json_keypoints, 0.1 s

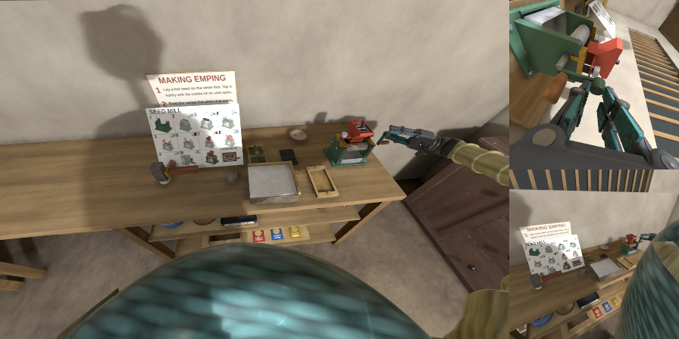R 870 -536 167, 33 94 0, -2 1 100, 23. Camera 127 10 675, 63 10 -77, 15 -99 0
{"arm": {"points": [830.8, -648.8, 166.8, 870.8, -535.7, 145.2, 869.9, -535.3, 188.4]}}

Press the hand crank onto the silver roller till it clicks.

{"arm": {"points": [835.1, -656.7, 123.0, 876.3, -543.9, 113.4, 876.3, -544.0, 133.4]}}
